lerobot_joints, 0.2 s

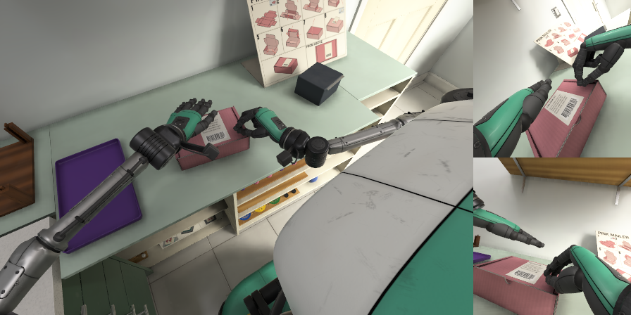R joints 82 65 -97 136 160 55 -55, 508 -75 986, 61 50 -62, 75 -13 64, 0, tips 15 43 124, 24 51 125, 7 52 125, -10 41 60, -22 40 55. L joints 103 52 -94 115 63 -39 36, 539 37 988, 23 -20 -95, -71 63 -30, 28, tips 53 -104 75, 28 -144 97, 4 -150 107, -17 -145 97, -40 -123 86. Torso joints 225. Base. Camera 144 133 1464, 49 -26 -83, -50 -86 -3
{"right_j1.pos": 82.5, "right_j2.pos": 64.6, "right_j3.pos": -96.9, "right_j4.pos": 136.3, "right_j5.pos": 160.4, "right_j6.pos": 54.9, "right_j7.pos": -55.4, "right_grip.pos": 0, "right_thumb_x.pos": 15.2, "right_thumb_y.pos": 43.0, "right_thumb_z.pos": 124.1, "right_index_x.pos": 24.4, "right_index_y.pos": 50.7, "right_index_z.pos": 125.3, "right_middle_x.pos": 6.5, "right_middle_y.pos": 51.7, "right_middle_z.pos": 125.0, "right_ring_x.pos": -10.4, "right_ring_y.pos": 41.3, "right_ring_z.pos": 60.4, "right_little_x.pos": -21.7, "right_little_y.pos": 40.4, "right_little_z.pos": 54.9, "left_j1.pos": 102.5, "left_j2.pos": 51.8, "left_j3.pos": -94.4, "left_j4.pos": 115.1, "left_j5.pos": 62.8, "left_j6.pos": -38.9, "left_j7.pos": 36.0, "left_grip.pos": 29, "left_thumb_x.pos": 52.9, "left_thumb_y.pos": -103.5, "left_thumb_z.pos": 74.6, "left_index_x.pos": 27.7, "left_index_y.pos": -143.9, "left_index_z.pos": 96.8, "left_middle_x.pos": 3.8, "left_middle_y.pos": -149.8, "left_middle_z.pos": 106.6, "left_ring_x.pos": -17.3, "left_ring_y.pos": -144.5, "left_ring_z.pos": 97.4, "left_little_x.pos": -39.8, "left_little_y.pos": -122.7, "left_little_z.pos": 85.8, "t1.pos": 225.0, "forward.pos": 0.0, "left.pos": 0.0, "turn_left.pos": 0.0}

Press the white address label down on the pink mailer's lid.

{"right_j1.pos": 81.5, "right_j2.pos": 64.2, "right_j3.pos": -97.2, "right_j4.pos": 135.1, "right_j5.pos": 160.2, "right_j6.pos": 53.8, "right_j7.pos": -54.4, "right_grip.pos": 0, "right_thumb_x.pos": 14.9, "right_thumb_y.pos": 46.2, "right_thumb_z.pos": 123.4, "right_index_x.pos": 23.6, "right_index_y.pos": 48.3, "right_index_z.pos": 124.4, "right_middle_x.pos": 6.3, "right_middle_y.pos": 50.1, "right_middle_z.pos": 124.4, "right_ring_x.pos": -10.5, "right_ring_y.pos": 41.4, "right_ring_z.pos": 60.5, "right_little_x.pos": -21.3, "right_little_y.pos": 40.3, "right_little_z.pos": 54.9, "left_j1.pos": 95.6, "left_j2.pos": 49.5, "left_j3.pos": -94.3, "left_j4.pos": 119.4, "left_j5.pos": 39.9, "left_j6.pos": -43.7, "left_j7.pos": 57.6, "left_grip.pos": 29, "left_thumb_x.pos": 52.7, "left_thumb_y.pos": -104.4, "left_thumb_z.pos": 74.1, "left_index_x.pos": 26.7, "left_index_y.pos": -143.7, "left_index_z.pos": 97.0, "left_middle_x.pos": 3.8, "left_middle_y.pos": -153.2, "left_middle_z.pos": 102.3, "left_ring_x.pos": -17.6, "left_ring_y.pos": -144.4, "left_ring_z.pos": 98.0, "left_little_x.pos": -39.8, "left_little_y.pos": -123.5, "left_little_z.pos": 85.0, "t1.pos": 225.1, "forward.pos": -0.1, "left.pos": 0.0, "turn_left.pos": 0.0}
